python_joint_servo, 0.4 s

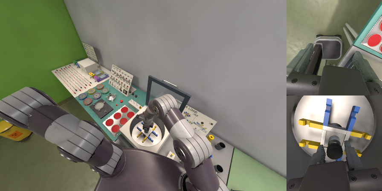R joints -42 49 19 92 0 20 135, 363 82 952, 0 0 -100, -100 6 0, 46. L joints 82 11 33 115 0 20 -2, 102 485 1067, 0 1 -100, 98 -18 0, 94. Torso joints 866. Base. Camera 18 24 1741, 66 18 -73, 26 -97 0
right.servo_j([-0.727, 0.862, 0.325, 1.612, 0.006, 0.342, 2.353])
right.gripper.move(0.046)
left.servo_j([1.431, 0.199, 0.582, 2.004, -0.003, 0.345, -0.036])
left.gripper.move(0.094)
torso.move(0.866)
base.move(0.000, 0.000, 0.000)

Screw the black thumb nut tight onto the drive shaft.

right.servo_j([-0.727, 0.859, 0.334, 1.604, 0.000, 0.346, 1.679])
